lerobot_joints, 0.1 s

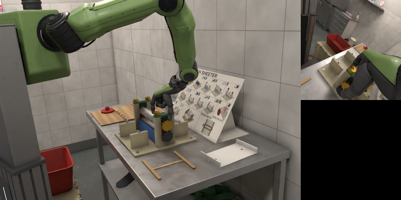R joints -54 124 105 38 50, 367 -295 167, -4 8 -100, 3 100 8, 49, tips 15 4 125, 15 93 125, 6 44 74, -10 40 66. Torso joints 826. Base. Camera -406 -982 533, 69 67 -28, 68 -73 -6
{"j1.pos": -54.3, "j2.pos": 123.7, "j3.pos": 105.1, "j4.pos": 38.1, "j5.pos": 50.2, "grip.pos": 51, "thumb_x.pos": 15.3, "thumb_y.pos": 4.2, "thumb_z.pos": 124.7, "index_x.pos": 15.5, "index_y.pos": 93.3, "index_z.pos": 125.0, "middle_x.pos": 6.2, "middle_y.pos": 43.6, "middle_z.pos": 74.2, "ring_x.pos": -10.1, "ring_y.pos": 40.1, "ring_z.pos": 66.2, "t1.pos": 826.5, "forward.pos": 0.0, "left.pos": 0.0, "turn_left.pos": 0.0}

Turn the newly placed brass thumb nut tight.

{"j1.pos": -53.9, "j2.pos": 124.1, "j3.pos": 104.4, "j4.pos": 36.9, "j5.pos": 50.7, "grip.pos": 48, "thumb_x.pos": 15.3, "thumb_y.pos": 4.1, "thumb_z.pos": 124.6, "index_x.pos": 15.2, "index_y.pos": 87.4, "index_z.pos": 125.6, "middle_x.pos": 6.2, "middle_y.pos": 43.6, "middle_z.pos": 74.3, "ring_x.pos": -10.1, "ring_y.pos": 40.1, "ring_z.pos": 66.2, "t1.pos": 826.4, "forward.pos": -0.1, "left.pos": 0.0, "turn_left.pos": 0.0}
